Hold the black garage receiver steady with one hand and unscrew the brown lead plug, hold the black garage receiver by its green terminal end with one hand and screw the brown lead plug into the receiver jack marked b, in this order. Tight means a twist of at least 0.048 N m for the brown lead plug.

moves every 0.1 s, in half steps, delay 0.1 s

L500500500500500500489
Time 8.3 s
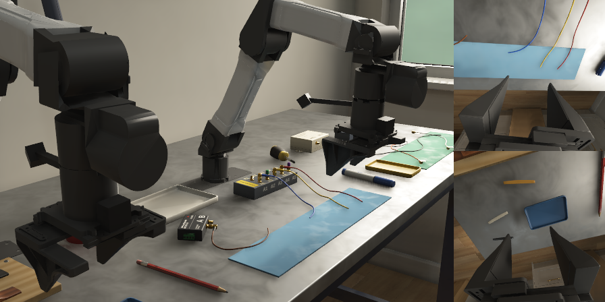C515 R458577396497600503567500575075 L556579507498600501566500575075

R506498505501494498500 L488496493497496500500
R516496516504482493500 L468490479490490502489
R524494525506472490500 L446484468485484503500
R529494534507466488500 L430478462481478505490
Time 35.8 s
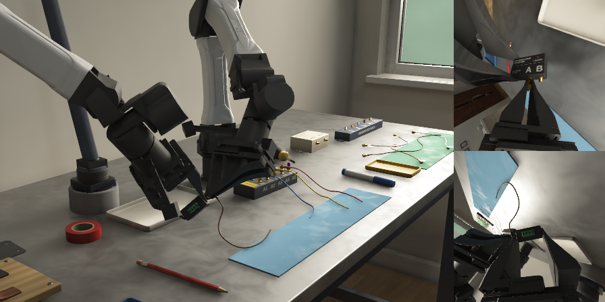C515 R488585477545573552422560482045 L491580483468573440527568568007

L500516503608420533500
L500514503604424532500
L499510504580440526500
L499506504553460518507
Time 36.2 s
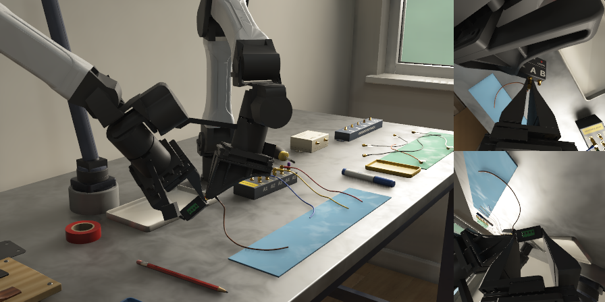C515 R488586477545573552422560482045 L491582483470593482473510596007

L497502503529480509500
L496502502
hold
L501500498494504498500
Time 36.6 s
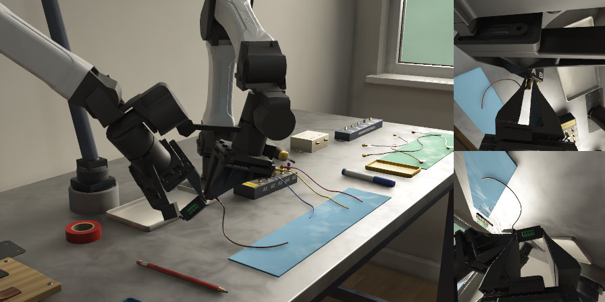C515 R488586477544573552422560482045 L491583483466594494461492592014

L502496501463528488500
L499494504427556475500
L499490507405572467500
L501490506399578465500
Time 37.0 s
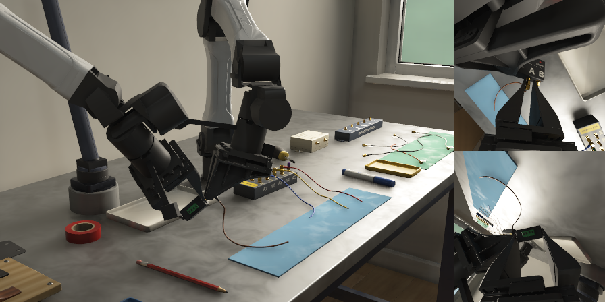C515 R488586477544573552422560482045 L491582483471592473483523596014

L501492506399578465500
L501496506400578466500
L499496507399578468500
L498498509405576470500
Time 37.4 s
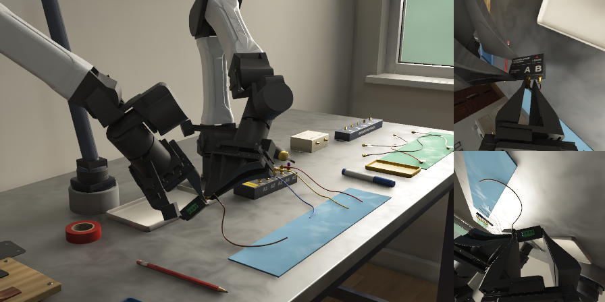C515 R488586477544573552422560482045 L492580484465566434536575555014

L498498509412568474500
L499496507426558477500
L501498506453536487500
hold
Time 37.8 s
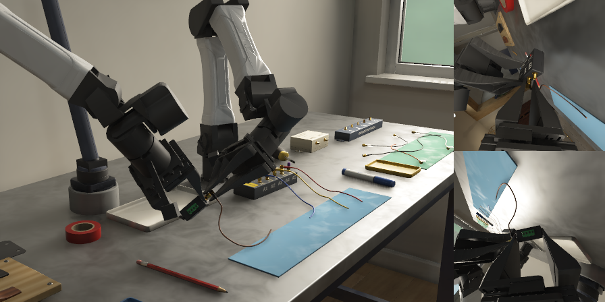C515 R488586477544573552422560482045 L491580485443535426560579491014

hold
hold
hold
L497504503491506498497
L497504500488510498500
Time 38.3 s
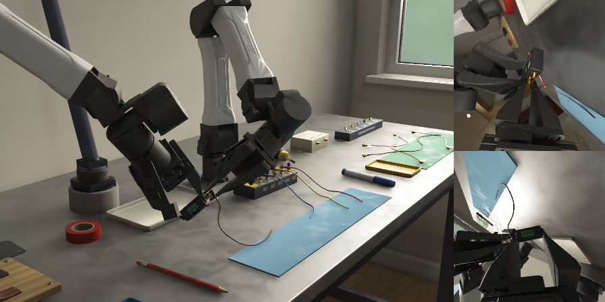C515 R488586477544573552422560482045 L492579485441532426561578485014

L497500497504498501497
L498498496532476509500
L502500494564450517497
L502502494584432524500
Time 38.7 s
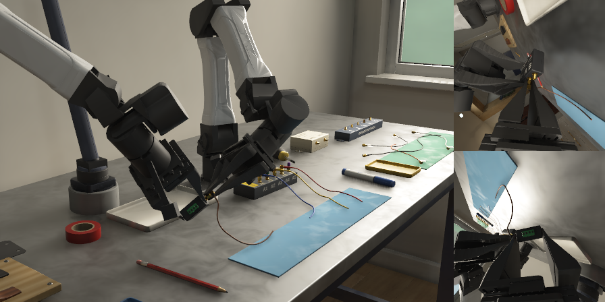C515 R488586477545573552422560482045 L491580485444538426559581497008

L502508494599422528500
L503514497603420529500
L503514500605420530500
L504516501605420530500
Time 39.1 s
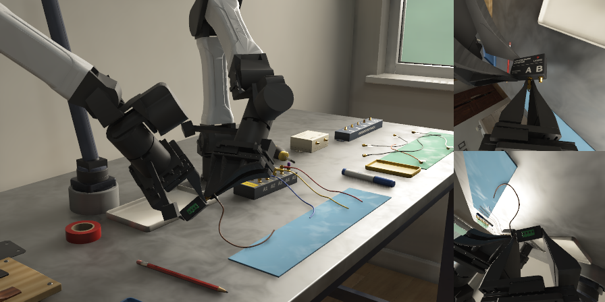C515 R488586477544573551422560482045 L491580483468573440526568569008

L503514503606420532500
L502514504603422529500
L500510503580440523500
L499506504553460518506
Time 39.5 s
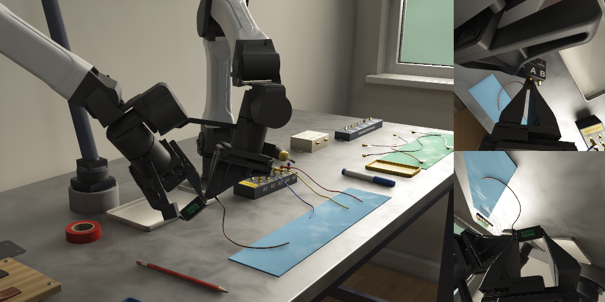C515 R488586477544573551422560482045 L491582483470593481473510596008

L497504503528480510500
L496504502515492504500
hold
L501500498494504498500
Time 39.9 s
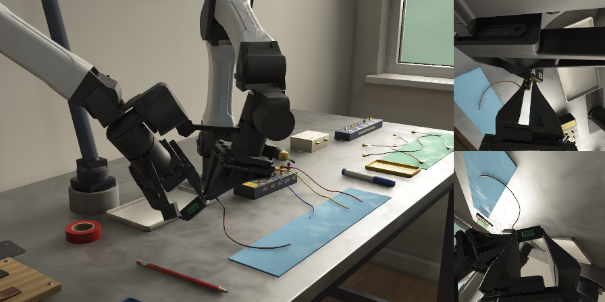C515 R488586477544573551422560482045 L491583483465594493461492592014

L503496500462528486500
L502494504427556475500
L499492507408574467500
L501492506402578465500
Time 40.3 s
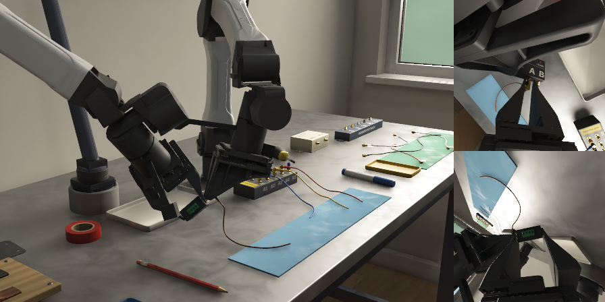C515 R488586477544573552422560482045 L491582483471592472483524596014

L501494506399578465500
L499496507399576468500
L498496506401578469500
L498498509404576469500
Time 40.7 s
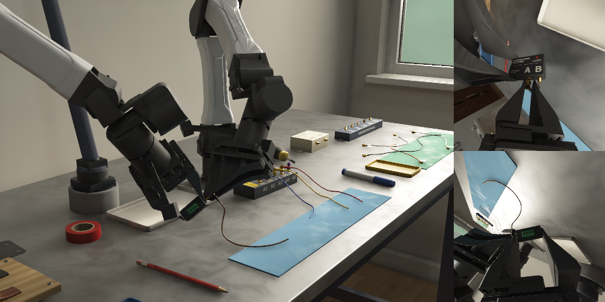C515 R488586477544573552422560482045 L491581484465566434536575556014

L498498509412568474500
L496496507427558478500
L499498504453536487500
hold
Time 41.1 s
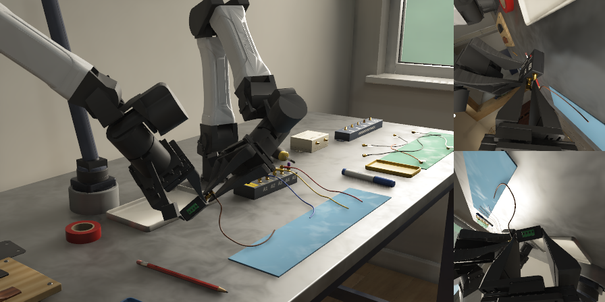C515 R488586477544573552422560482045 L491580485443535426560579491014

hold
L499502502
hold
hold
L499502502493506499497
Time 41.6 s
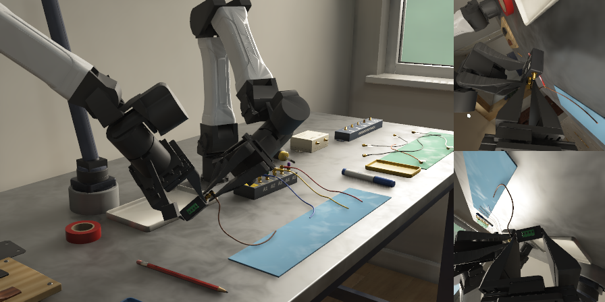C515 R488586477544573552422560482045 L491580485441532426561578485014

L499502502488508498500
L498498499504496501497
L501496496530478507500
L504500495564452517500
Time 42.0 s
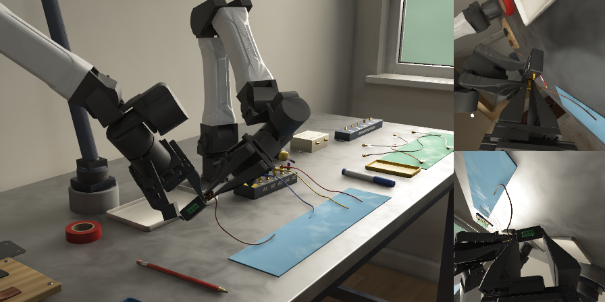C515 R488586477545573552422560482045 L491580485441532426561578485008

L504504495586432525500
L503510497601420529500
L503514500605418530500
L504516501605420530500
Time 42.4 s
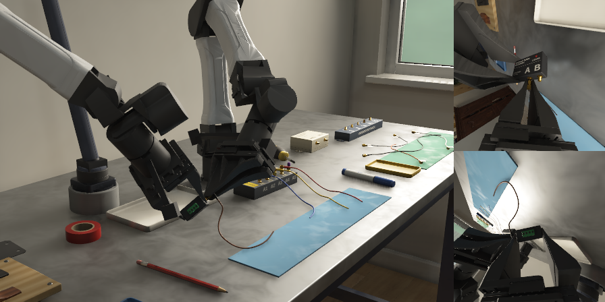C515 R488586477545573552422560482045 L491580483464564433538576552008

L503516503606420532500
L502514504606418532500
L500512503604420532500
L499508504580438526500
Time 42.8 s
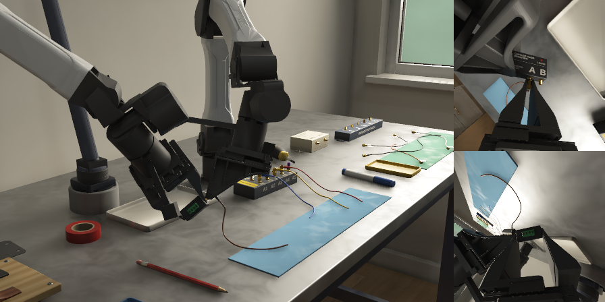C515 R488586477545573552422560482045 L491582483472591471485526595008

L497504503554460519505
L496502502528480510500
L496500499506496502500
L501498498466526487500
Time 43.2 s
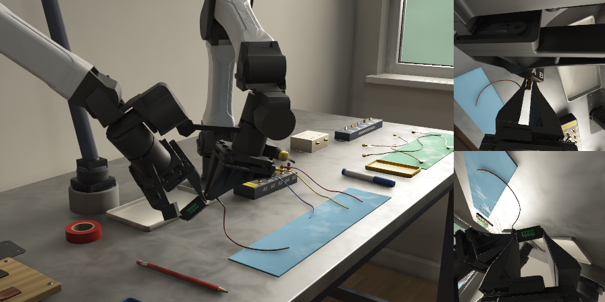C515 R488586477545573552422560482045 L491583483466594493461493592013

L503496503430556475500
L501494506405574467500
L501492506400578466500
L501494506399578465500
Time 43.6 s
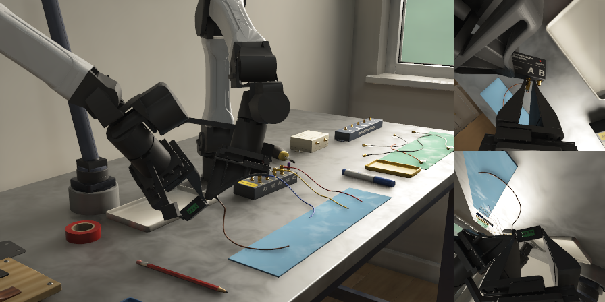C515 R488586477545573552422560482045 L491582483472588461497540592013

L499494504400578466500
L496496507401578469500
L498498509405576470500
L498498509412568474500
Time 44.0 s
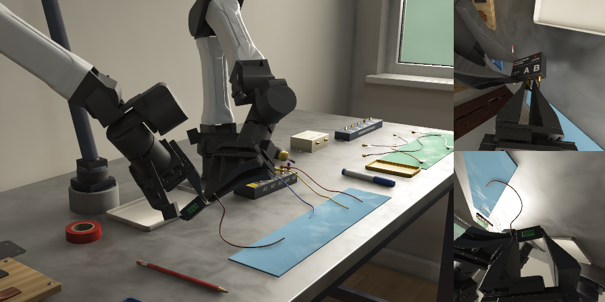C515 R488586477545573552422560482045 L491581484459557429546580538013

L498498509424558478500
L498498506452536486500
hold
L499500502496504499500
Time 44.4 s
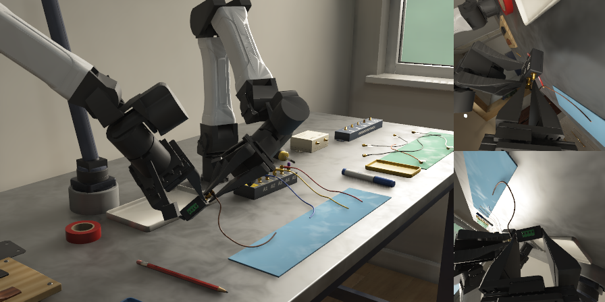C515 R488586477545573552422560482045 L491580485441533426561578486013

hold
hold
L500500503493506499497
L500500503488508498500
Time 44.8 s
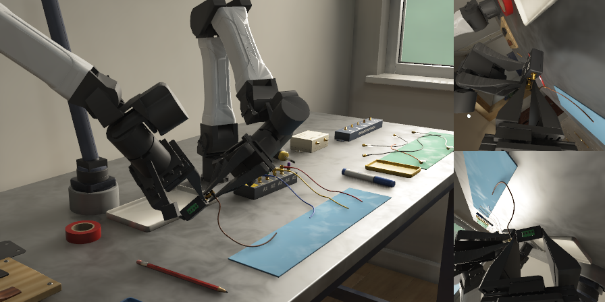C515 R488586477545573552422560482045 L491580485441532426561578485013

L500498500504496501500
L500496497530476507497
L502498494563452519500
L502504494586432525500
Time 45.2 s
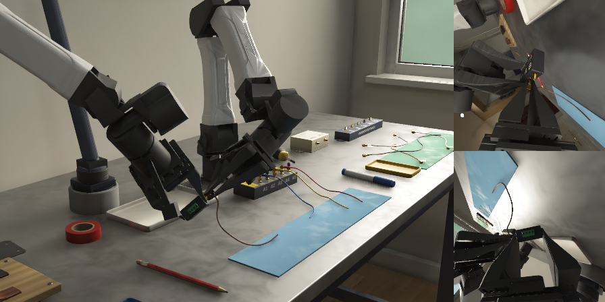C515 R488586477545573552422560482045 L491579485445537425560580496008

L504510495599422528500
L504514498605420530500
L503516500606418532500
L503516503606418532500
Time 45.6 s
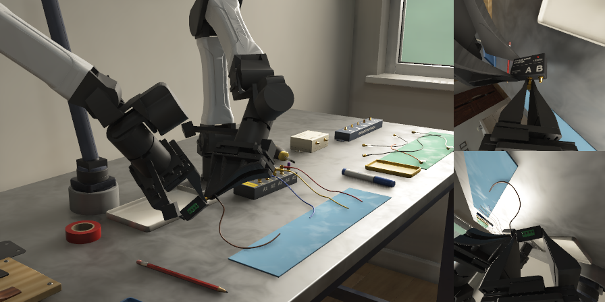C515 R488586477545573552422560482045 L491581483468573440527568568008

L502514504606418532500
L502512504602422531500
L500508503583438525500
L499504502556460518505
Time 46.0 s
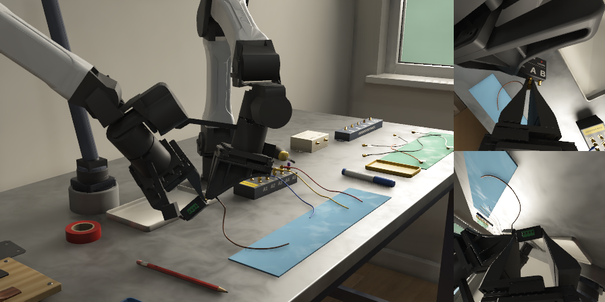C515 R488586477545573552422560482045 L491582483470594481473510596008

L497502500528480510500
hold
hold
L498500499494504498500
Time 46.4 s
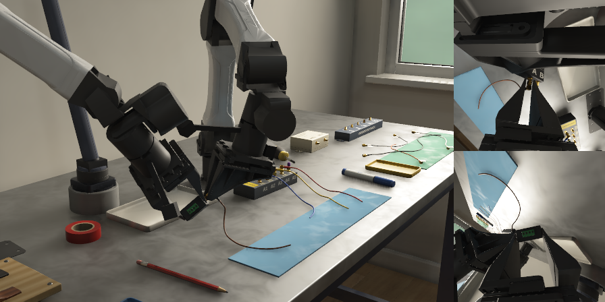C515 R488586477545573552422560482045 L491583483466594494461492592013

L500498500463528488500
L502494504427556475500
L499492507405574467500
L499490507399578465500
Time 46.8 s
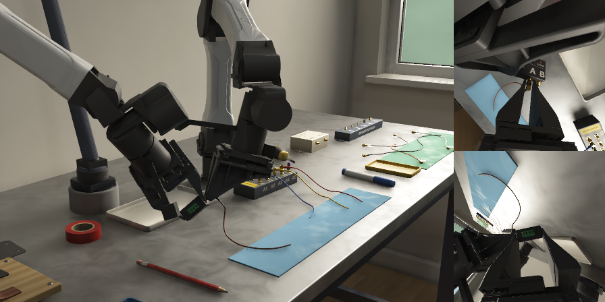C515 R488586477545573552422560482045 L491582483471592473483523596013

L501492506400578466500
L501494508400578466500
L499496507401578469500
L498498509402576470500
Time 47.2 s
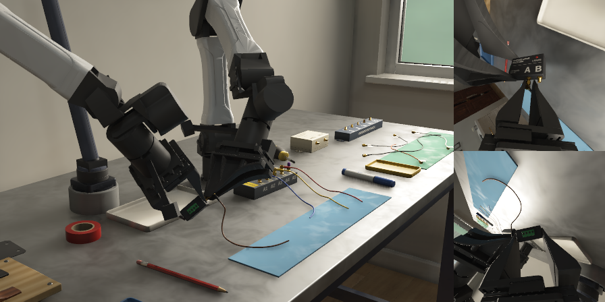C515 R488586477545573552422560482045 L492580484465566434536575556013

L499498507411568472500
L499496507426558477500
L499498504453536487500
L499500502480516496500
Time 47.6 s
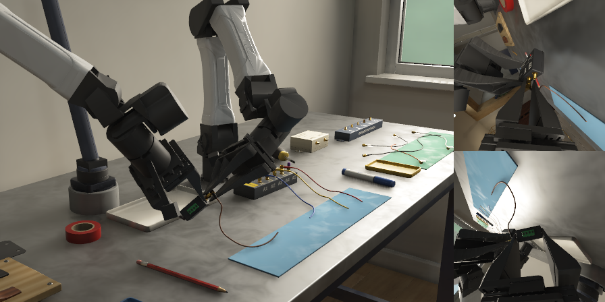C515 R488586477545573552422560482045 L491580485443535426560579491013

hold
hold
L500502503500500500500
hold
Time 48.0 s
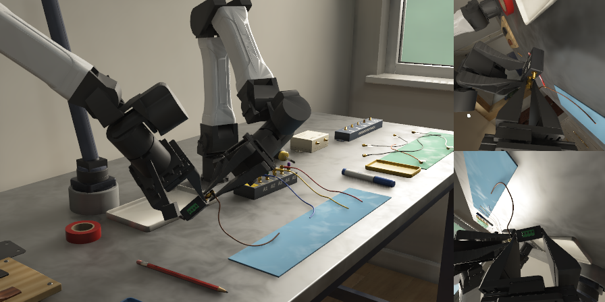C515 R488586477545573552422560482045 L491579485441532426561578485013

hold
L497502503493506499497
L499502502488508498500
L498500499504496501497
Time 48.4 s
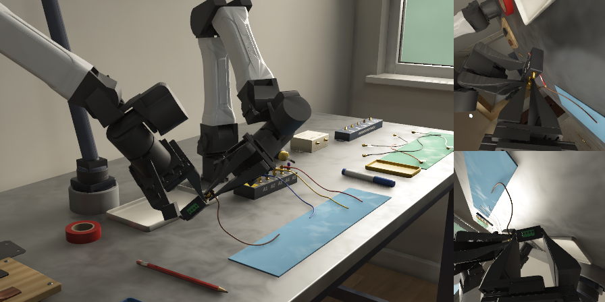C515 R488586477545573552422560482045 L491580485440531426561577482010

L498498499530478507500
L501502496564450517500
L501506496589432525500
L503512497601422529500
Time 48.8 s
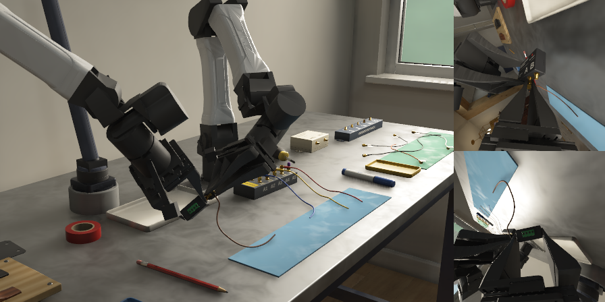C515 R488586477545573552422560482045 L491579484451545425556582513008

L503516500605420530500
L503516503605420530500
L502516504606420532500
L502514504606420532500
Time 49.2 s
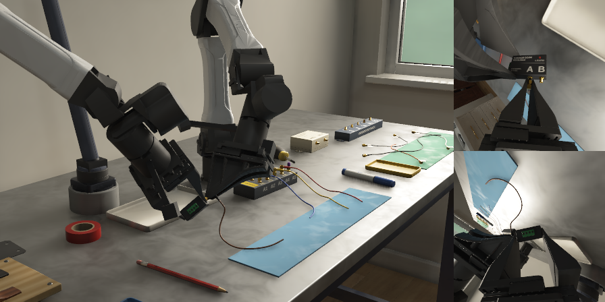C515 R488586477545573552422560482045 L491581483471581449513557581008

L499514504604422532500
L499508504580440526500
L497504503554460519506
L496502502528480510500
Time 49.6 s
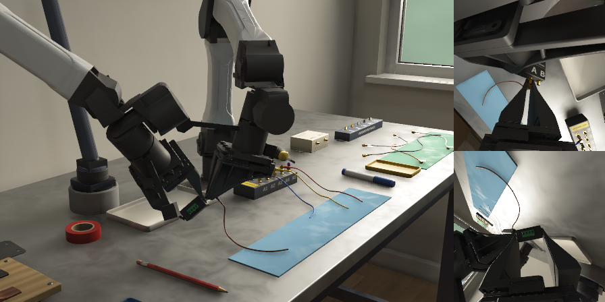C515 R488586477544573552422560482045 L492583483468594488466500594008

L494500501512492505500
hold
hold
hold
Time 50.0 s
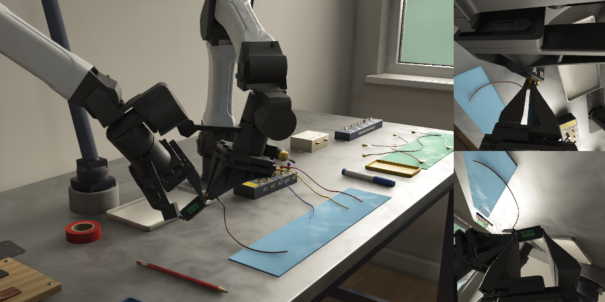C515 R488586477544573552422560482045 L491583483466594493460492592012

L498500499496504499500
L500496500463528488500
L499492504428556477500
L496490507405576467500
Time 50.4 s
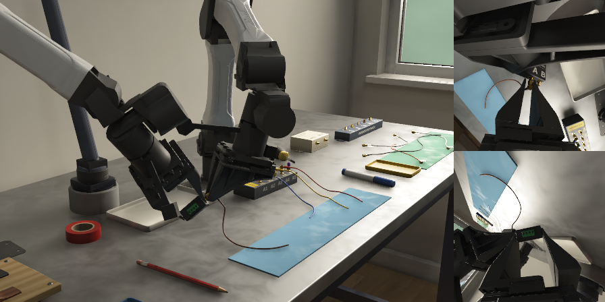C515 R488586477544573552422560482045 L492583483469594484470507595014

L499490504399580465500
L500494503400578466500
L501494506399578468500
L498496506401578469500
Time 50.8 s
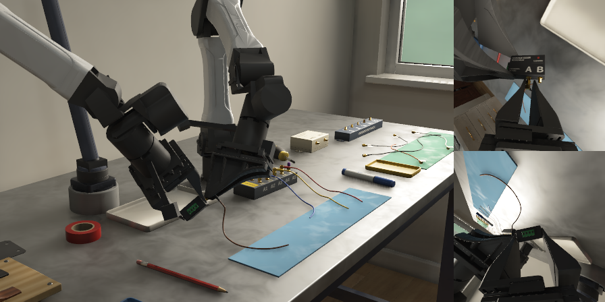C515 R488586477544573552422560482045 L492581484469575442525566571014

L496498507402576470500
L496496507411568472500
L499494507426556477500
L499496504453536487500
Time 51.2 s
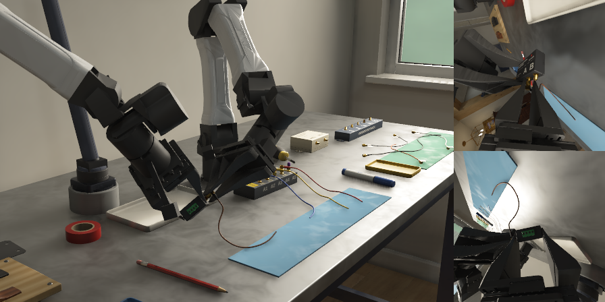C515 R488586477544573552422560482045 L491580485447541425558581503014

hold
hold
hold
hold
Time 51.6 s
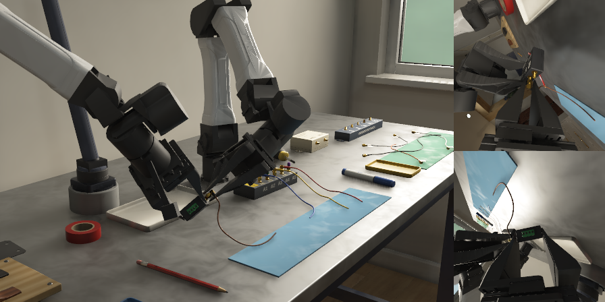C515 R488586477544573552422560482045 L491579485441532426561578485014

L499502504493506499497
L497502503488508498500
L497500500504496501497
L497498497530478507500
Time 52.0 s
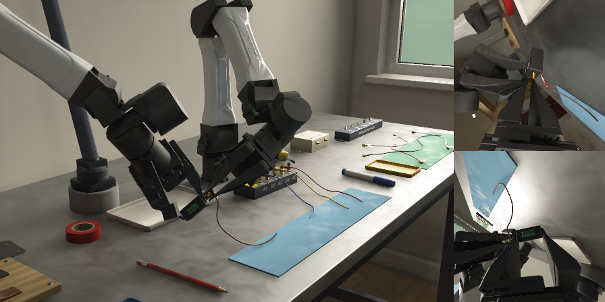C515 R488586477544573552422560482045 L491579485439530427561577480008

L501502496564452517497
L501506496588432526500
L503512497601422529500
L500516500604420532500
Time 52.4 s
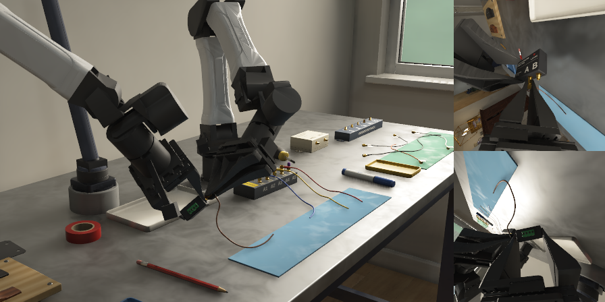C515 R488586477544573552422560482045 L491580484458555428548581533007

L502516501606420532500
L502514504606420532500
L501514506606420532500
L499510504602422531500
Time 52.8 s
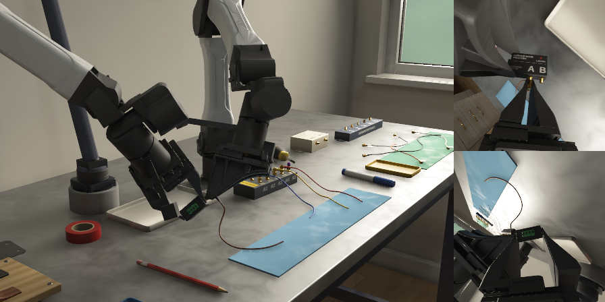C515 R488586477544573552422560482045 L491582483472587459499542591007

L496506505580440526500
L496502502553460518507
L496500502528480510500
L497498500505496504500
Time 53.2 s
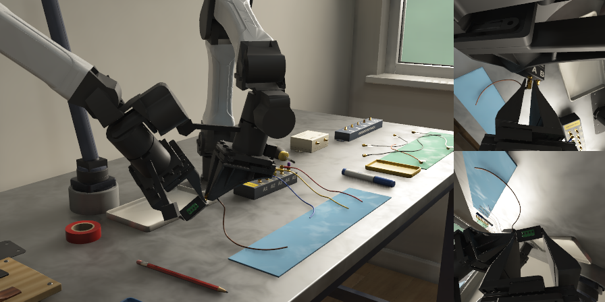C515 R488586477544573552422560482045 L491583483467594492462494592014

L497496500465528489500
L496494502428556477500
L501492506405574467500
L498490506399580465500
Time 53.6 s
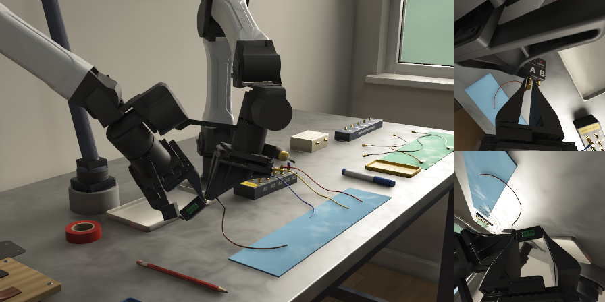C515 R488586477544573552422560482045 L491582483471592473483523596014

L499492504399578465500
L498494506400578466500
L496496507401578469500
L496496507402578470500
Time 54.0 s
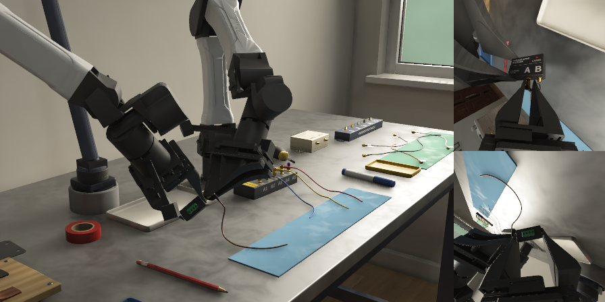C515 R488586477544573552422560482045 L491581484465567434537574556014

L498496506411568475500
L498496506424558478500
L498498506452536486500
L497500503480516493500
